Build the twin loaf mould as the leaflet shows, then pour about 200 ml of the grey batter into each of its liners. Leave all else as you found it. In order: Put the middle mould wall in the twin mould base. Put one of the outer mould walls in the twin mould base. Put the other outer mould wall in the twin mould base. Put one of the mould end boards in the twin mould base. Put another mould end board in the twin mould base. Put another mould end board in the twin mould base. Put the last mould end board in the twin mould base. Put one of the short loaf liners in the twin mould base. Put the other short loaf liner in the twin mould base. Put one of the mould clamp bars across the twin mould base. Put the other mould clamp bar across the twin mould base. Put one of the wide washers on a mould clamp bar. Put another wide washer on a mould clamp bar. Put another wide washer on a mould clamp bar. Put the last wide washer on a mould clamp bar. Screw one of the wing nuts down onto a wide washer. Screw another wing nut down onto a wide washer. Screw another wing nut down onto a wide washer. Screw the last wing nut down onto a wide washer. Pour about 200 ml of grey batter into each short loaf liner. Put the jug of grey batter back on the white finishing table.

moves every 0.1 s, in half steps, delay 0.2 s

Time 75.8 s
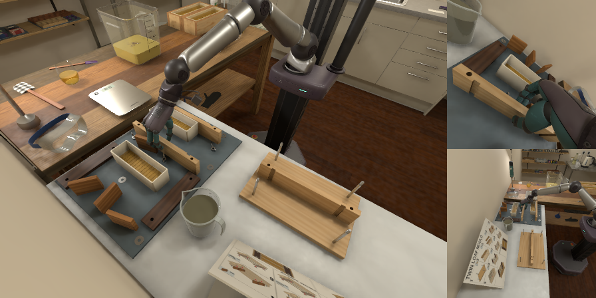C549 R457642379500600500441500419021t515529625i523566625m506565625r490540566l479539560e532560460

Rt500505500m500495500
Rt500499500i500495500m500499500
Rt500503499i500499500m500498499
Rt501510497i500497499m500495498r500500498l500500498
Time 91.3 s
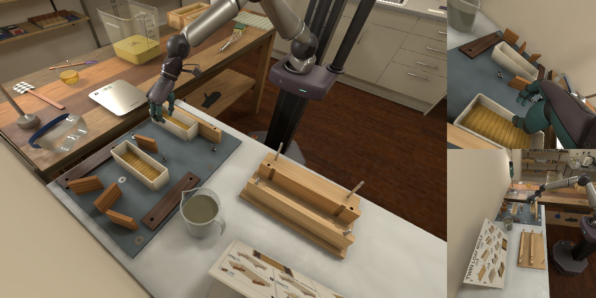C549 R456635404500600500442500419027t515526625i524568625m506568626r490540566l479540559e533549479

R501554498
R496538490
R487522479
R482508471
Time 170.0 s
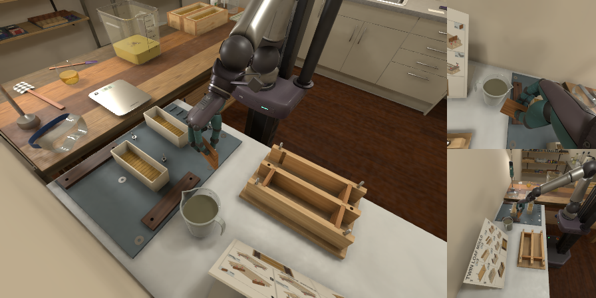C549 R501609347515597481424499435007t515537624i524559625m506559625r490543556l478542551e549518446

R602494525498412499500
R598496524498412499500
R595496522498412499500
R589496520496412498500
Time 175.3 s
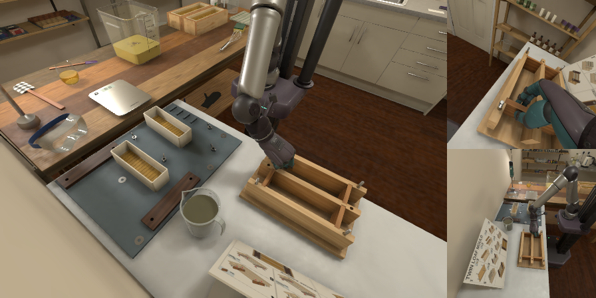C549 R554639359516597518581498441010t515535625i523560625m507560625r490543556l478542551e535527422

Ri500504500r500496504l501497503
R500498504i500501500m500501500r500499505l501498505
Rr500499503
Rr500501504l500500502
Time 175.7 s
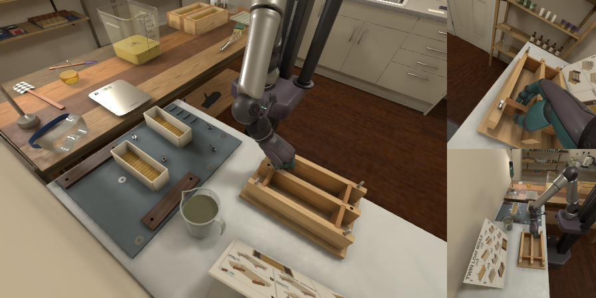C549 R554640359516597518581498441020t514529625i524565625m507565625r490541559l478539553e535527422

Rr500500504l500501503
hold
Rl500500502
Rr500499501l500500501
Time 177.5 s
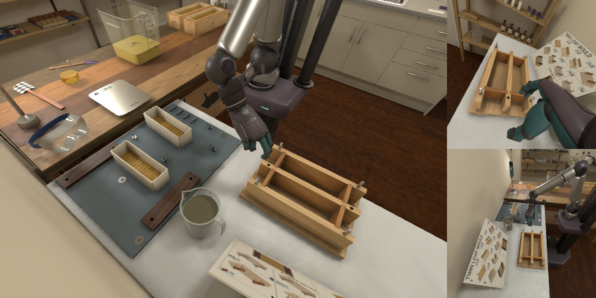C549 R528619359516598510554499416077t515500625i524593625m507593625r490540566l479539560e537520439

R351498503496560509500
R353498504496560509500
R353498504498560510500
R353498504500558511500
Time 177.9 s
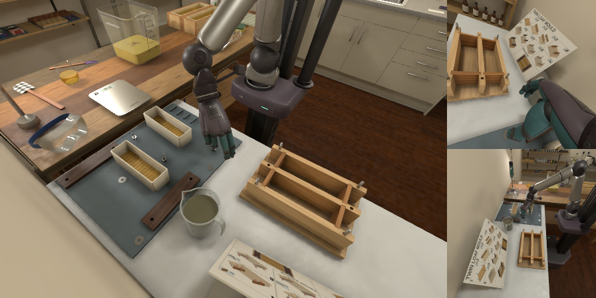C549 R502619358513599502521499402077t515500625i524593625m507593625r490540566l479539560e535521438

R354498502502558510500
R354498502502558510500
R354498502502560510500
R354498502502560510500
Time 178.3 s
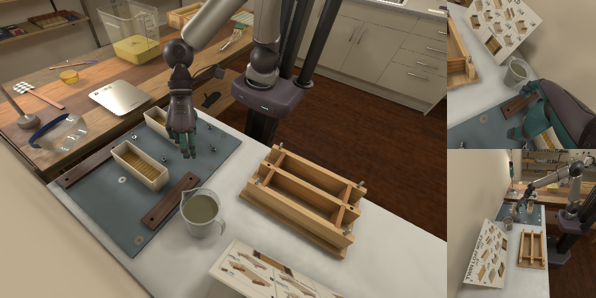C549 R482619358509600500494500400077t515500625i524593625m507593625r490540566l479539560e532522436

R355500500502560510500
R356504498502558512500e477534436
R370524500502552510500
R394552499502542510500
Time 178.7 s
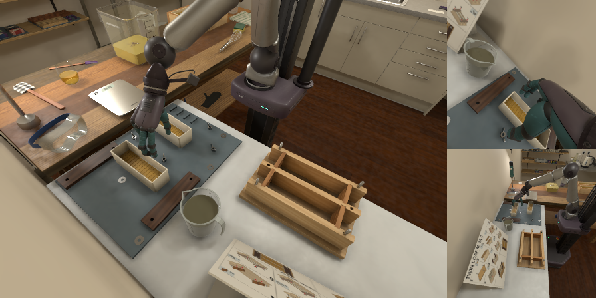C549 R455619358504600499458501409077t515500625i524593625m507593625r490540566l479539560e527526428

R428574500501530507500
R458582502500518504500
R481568503
hold
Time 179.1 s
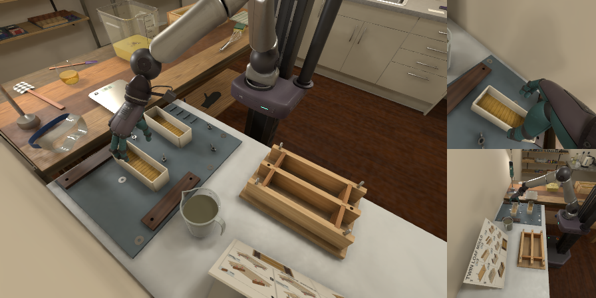C549 R441629358500600500442500419077t515501625i524593625m507593625r490540566l479539560e522533419

hold
R501506503
hold
hold
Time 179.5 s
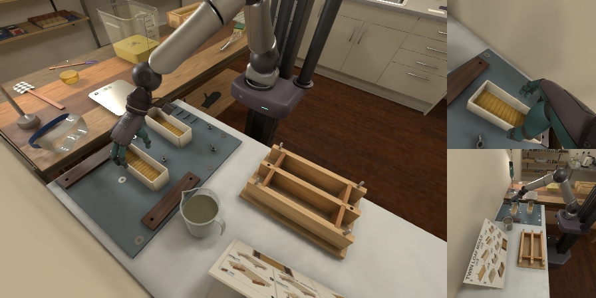C549 R440634358500600500440500420077t515501625i524593625m507593625r490540566l479539560e519534418

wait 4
R502498501
hold
hold
hold
R499510502
R499522502
R499534502
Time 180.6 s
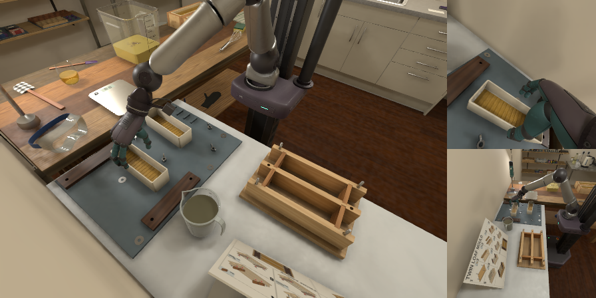C549 R441634358500600500441500420077t515501625i524593625m507593625r490540566l479539560e519534418

R499538502
R501528503
R502518501
hold
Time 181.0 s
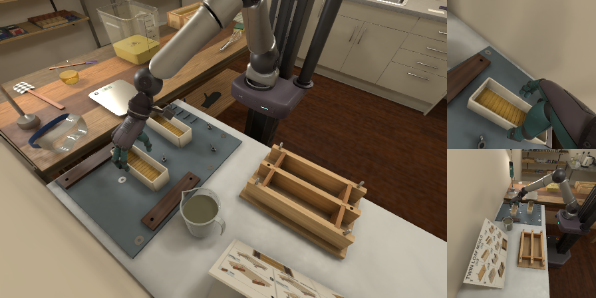C549 R440639358500600500441500420077t515501625i524593625m507593625r490540566l479539560e516536417

hold
hold
R501498503
Rt500503500i500495500m500495500
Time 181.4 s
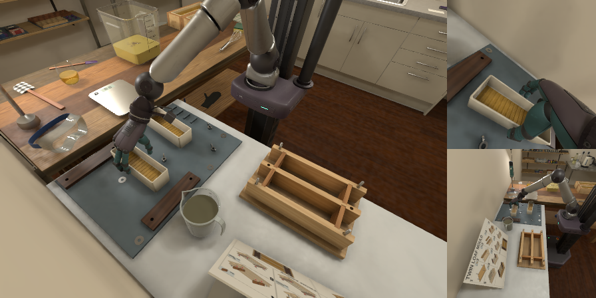C549 R440641358500600500440500420077t515501625i524593625m507593625r490540566l479539560e516536417

hold
Rt500503500i500495500m500495500
Rt500503500i500495500m500495500
Rt500503500i500495500m500495500
Rt500503500i500495500m500495500
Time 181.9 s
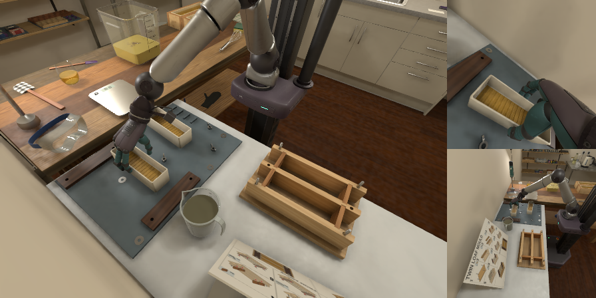C549 R440641358500600500440500420067t515504625i524586625m506586625r490540566l479539560e516536417

Rt500503500i500501500m500501500
Rt500499500i500499500m500499500
Rt500504500i500497500m500497500l500500499
Rt500508500i499494500m500495499r500500497l501500497
Rt501511500i499494500m500494499
R501490503r500500497l501501497
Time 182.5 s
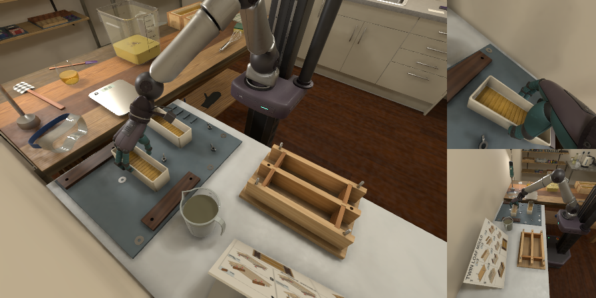C549 R440641358500600500441500420062t515506625i524583625m506583625r490540565l479539559e516536417

R501482503t501512499i500494499m500494499r500500497l501500497
R499472502l500500498
R499464502i500493499m500494499r500500497l500500498
R499470502t500511500r500500497l500500498
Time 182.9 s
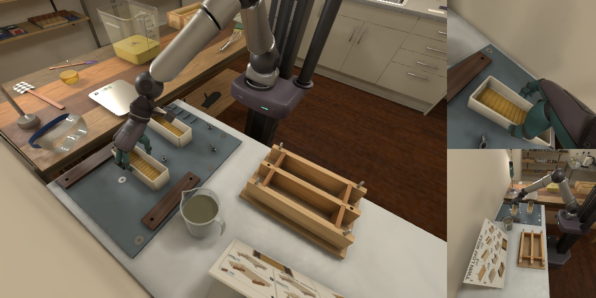C549 R441639358500600500441500420059t515508624i524582625m507582625r491540561l479539555e517536417

R501478503
Ri499494500r499501498l500501498
hold
hold
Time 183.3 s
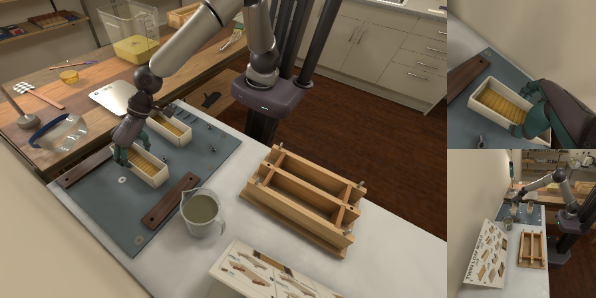C549 R441636358500600500441500420059t515508625i524582625m507582625r491540558l479539553e518535418

Rr500501499l500501499
R499492502
R499464502
R499432502r500502499l500501499
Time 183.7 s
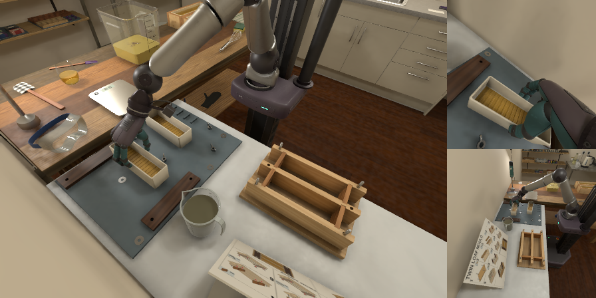C549 R441636358500600500441500420059t515508625i524582625m507582625r490541557l478541552e518535418

R502394501
R502368501e549474512
R504352502
R507348503
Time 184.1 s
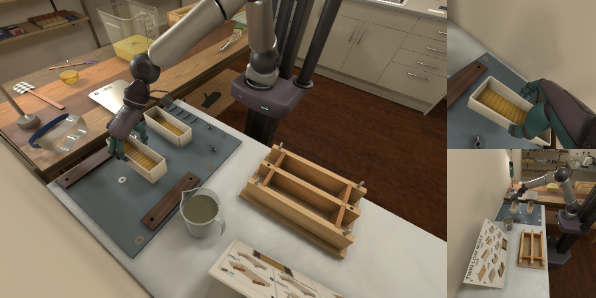C549 R440623358500600500441499420059t515508625i524582625m507582625r490543556l478542551e524531420

R528354505
R553364509
R589394511
R618426514502500501500
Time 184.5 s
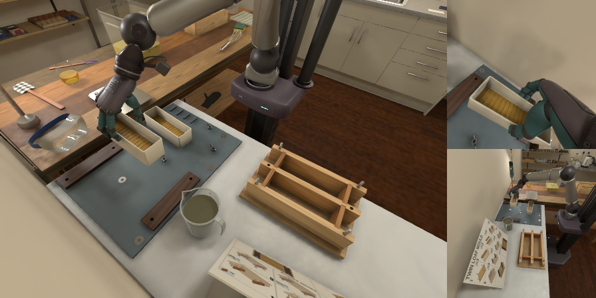C549 R444601358500600500441499420059t515508625i524582625m507582625r490543556l478542551e532526425

R637460514
R647480511
R651492507500498500500
R651496502
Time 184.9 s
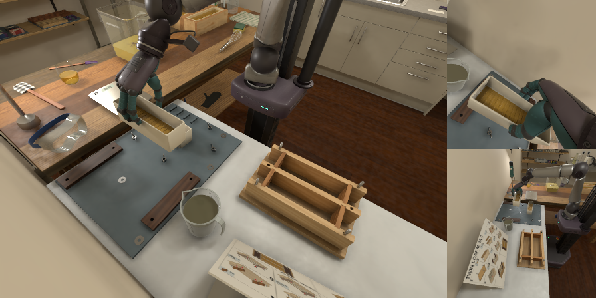C549 R463592359499600500440500420059t515508625i524582625m507582625r490543556l478542551e545520438

R651498496
R652498490500498500500
R650498483
R651496476502498501500
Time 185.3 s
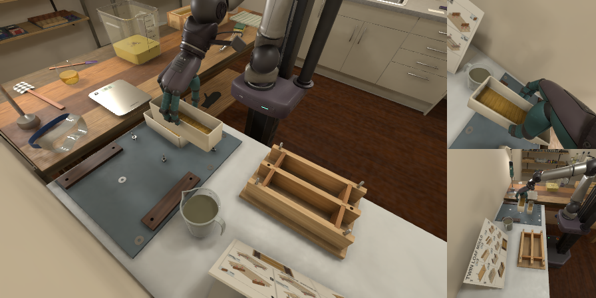C549 R484591359499600500441499419059t515508625i524582625m507582625r490543556l478542551e550517450

R649496471
R647496464
R645496459500498500500
R644496452
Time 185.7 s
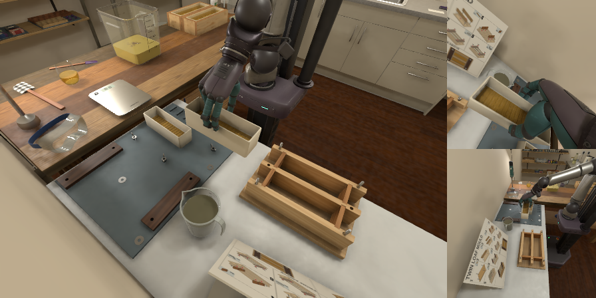C549 R510592354498600501442500419059t515508625i524582625m507582625r490543556l478542551e549516460

R642496446
R640496439e539506449
R636496433500498500500
R634498428
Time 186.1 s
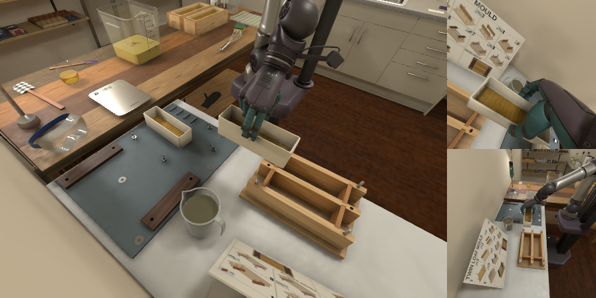C549 R530592347498600501443500418059t515508625i524582625m507582625r490543556l478542551e551516457

R629504426
R621516427
R602536437
R581554451
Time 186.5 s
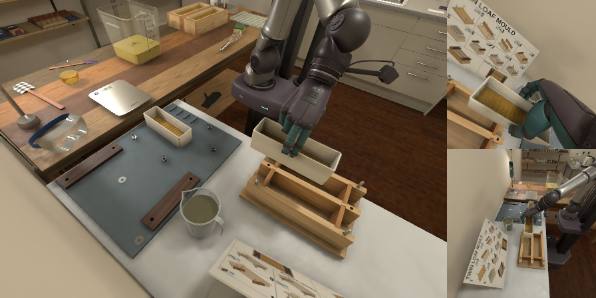C549 R550592335498600501443500418059t515508625i524582625m507582625r490543556l478542551e559518447

R554568469
R534578482
R516584492
R507588499
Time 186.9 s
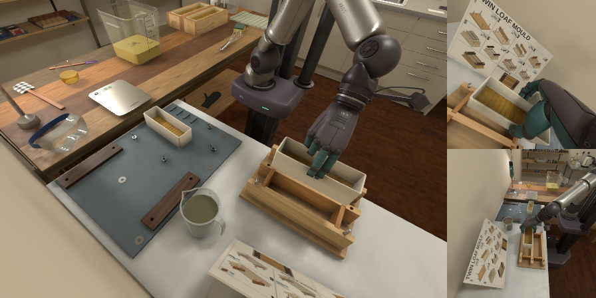C549 R564602327498600501443500418059t515508625i524582625m507582625r490543556l478542551e569523435

R502582501
R500574504
R500548504
R500526504
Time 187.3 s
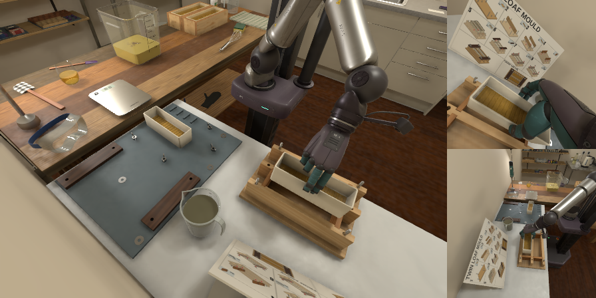C549 R565616326498600501443500418059t515508625i524582625m507582625r490543556l478542551e572526430

hold
hold
hold
Rt499511500i501495500m499495500
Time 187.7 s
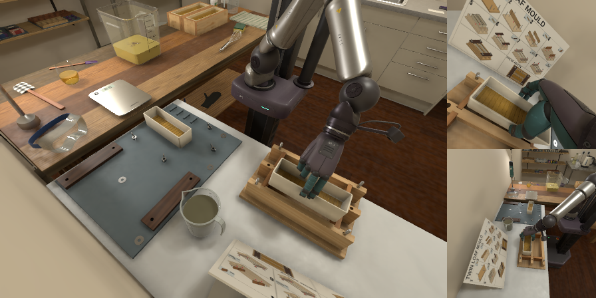C549 R565620326498600501443500418059t515508625i524582625m507582625r490543556l478542551e574527429

hold
hold
R498494504
hold
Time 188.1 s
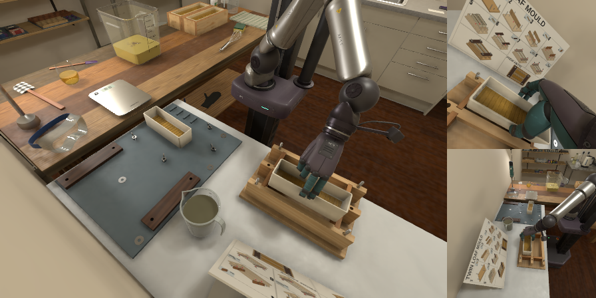C549 R565620326498600501443500418059t514508625i525582626m506582626r490543556l478542551e574527429

hold
R498498504496500498500
R498502506493500495500t501511499i499494499
R498504506
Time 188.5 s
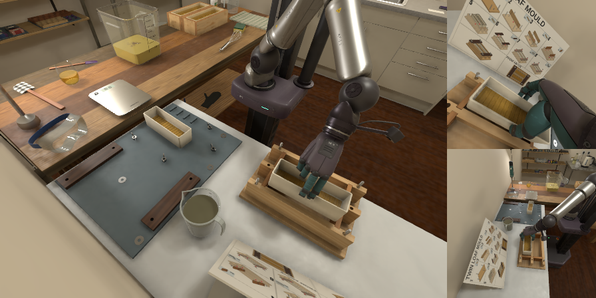C549 R565620326498600501443500418059t514508625i525582626m506582626r490543556l478542551e573527429

R498504504
R499506502
R499508502
R498510504
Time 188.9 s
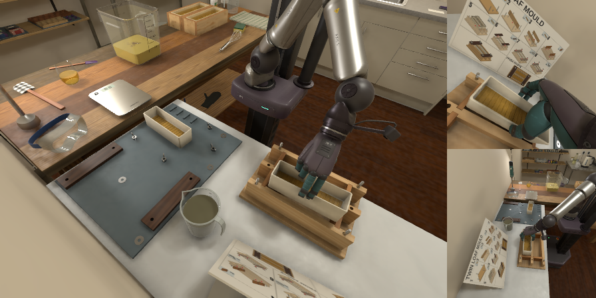C549 R564621326500600498443499418059t514508624i524582625m506582626r490543556l478542551e573526429

R498510504
hold
hold
Rt502511500m500494499
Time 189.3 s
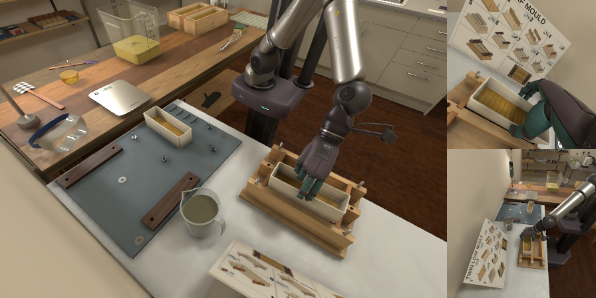C549 R564623326500600498443499418059t514508624i524582625m506582626r490543556l478542551e574527428

hold
hold
R501514503
R501532503
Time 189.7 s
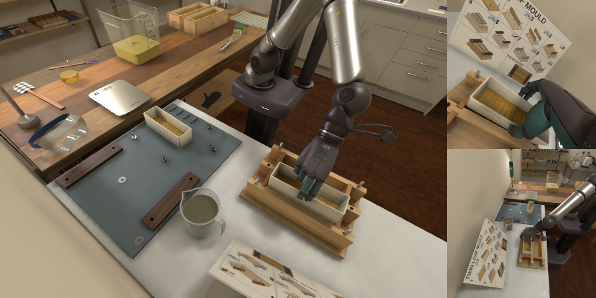C549 R564623326500600498443499418059t515508625i524581625m506582626r490543556l478542551e574527428

R498546504
R499548502
R498540504
R498530504
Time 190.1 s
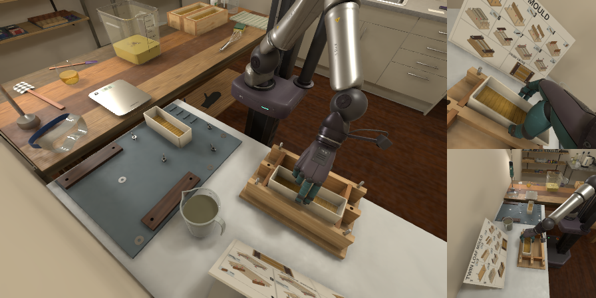C549 R564630326500600499443499418059t515507625i524581625m506582626r490543556l478542551e576529426

hold
hold
hold
hold
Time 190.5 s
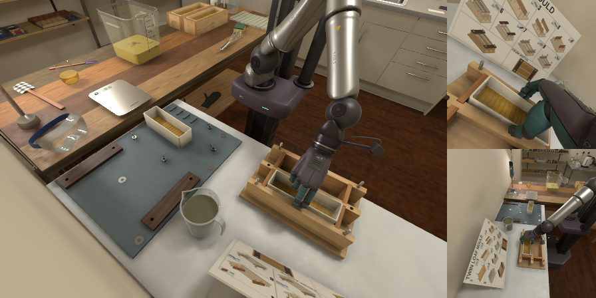C549 R564634326500600498443499418059t515507625i524581625m506581626r490543556l478542551e578531424

R501502503t500506500i500497500m500497499
Rt499500500i500500501m499500500
Rt500498500i500502500m500502500
Rt500496500i500504500m500504500
R498500504t500493500i500509500m500511500r500499502l500499501
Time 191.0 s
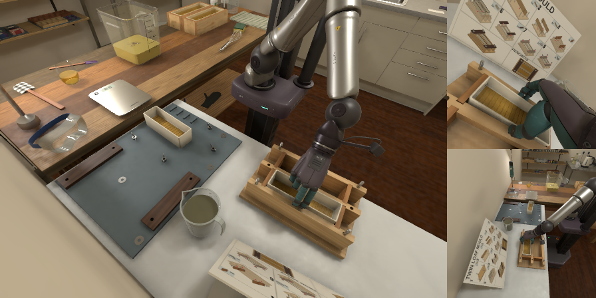C549 R564634326500600498443499418061t515506625i524583626m506582626r490543556l478542551e578531424

Rt500492500m500511500r500497503l501497503
Rt500493500m501510500r500498506l500499504
Rt500498500r500499504l500499503
R499500502t500501500r500500503l501499506
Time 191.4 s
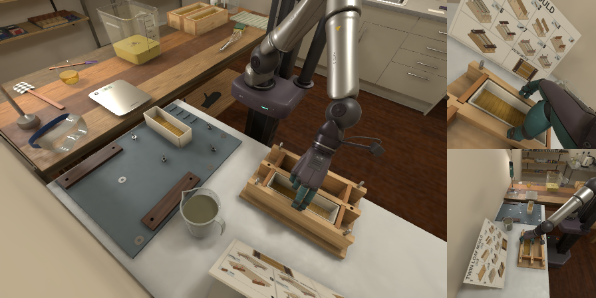C549 R564634326500600498443499418077t515499625i524591626m506592625r490541558l478540553e578531424

Rr500500502
Rm500500499r500500502
Rm500499500r500500502
Rt500501500m500498500r500500502
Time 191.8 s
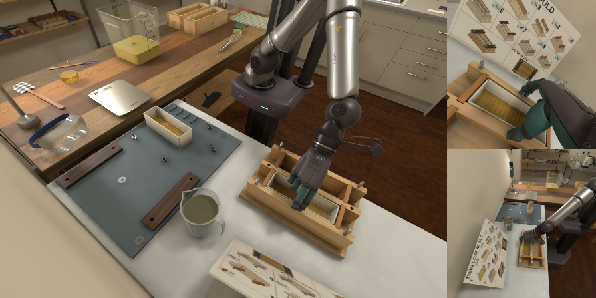C549 R564634326500600498443499418079t515499625i524591626m507595625r490540563l479539559e578531424

Rt500501499m500497500r500500502
Rm499496500
hold
R498494504t500499500i499502499m499497500
R496468505i499502500
R486438507t500501501i500501500
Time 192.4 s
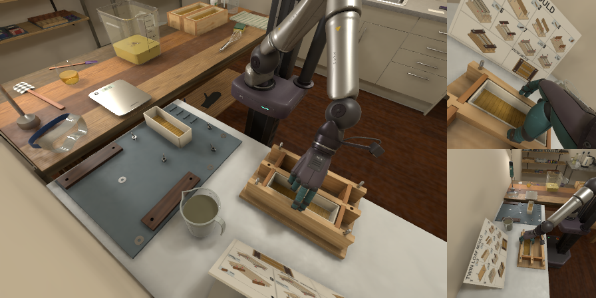C549 R564634326500600498443499418077t515500624i524591626m506594625r490540566l479539559e578531424

R457416515m500501500
R424414527
R391436537500502500500
R369462543
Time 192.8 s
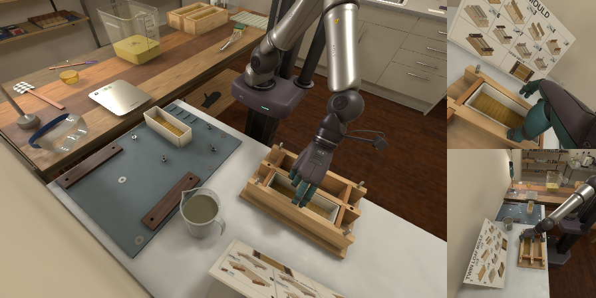C549 R562627327500600498443499418077t515500625i524593625m506592625r490540566l479539559e575528427

R360484550
R357494553500502500500
R356498559500504500500
R358498564
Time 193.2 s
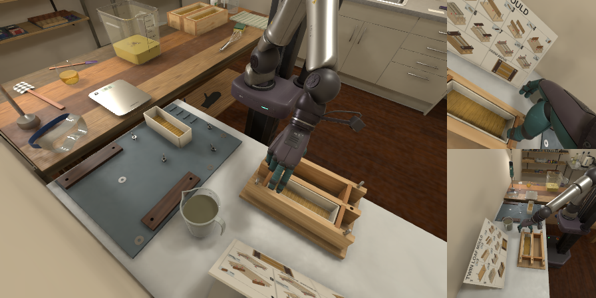C549 R544619333500600498442499418077t515501625i524593625m506593625r490540566l479539559e564522434

R361498572502504501500
R364498576
R367498581
R369500586500502500500
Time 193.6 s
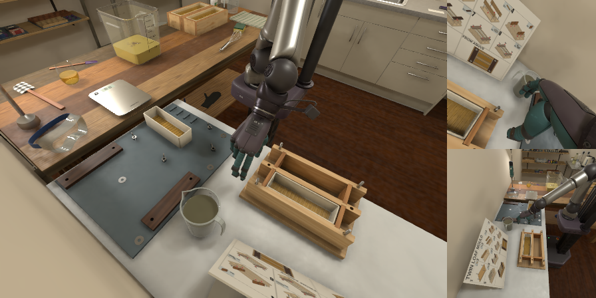C549 R519619343500600499441499419077t515501625i524593625m506593625r490540566l479539559e554519440

R373498592500504500500
R376498595
R381498602
R383498605499502502500
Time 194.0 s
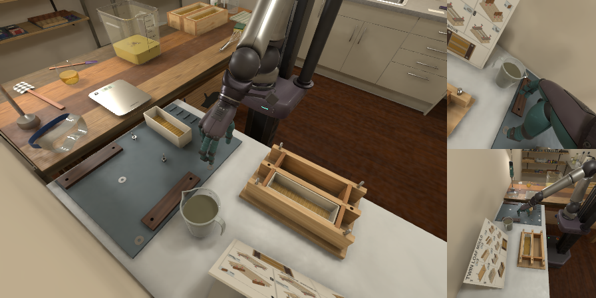C549 R499619356501600499440500420077t515501625i524593625m506593625r490540566l479539559e547518446

R387498611501502503500
R391498615501504503500
R396498619
R402500621
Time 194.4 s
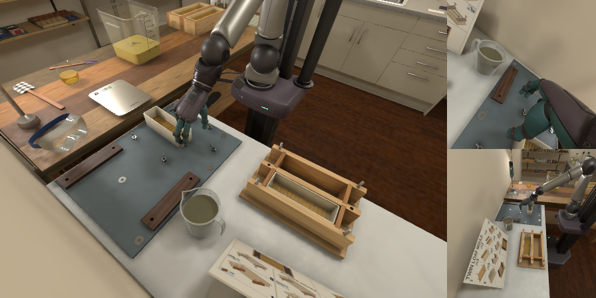C549 R483619370500600499439499421077t515501625i524593625m506593625r490540566l479539559e544517450

R405502623500502500500
R410510623
R422534608
R436560590501502503500
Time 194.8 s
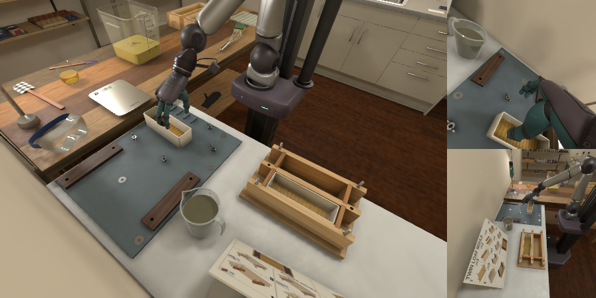C549 R465619391500600500437500422077t515501625i524593625m506593625r490540566l479539559e540517454

R459578561e439514475
R476578536
R490558518
hold
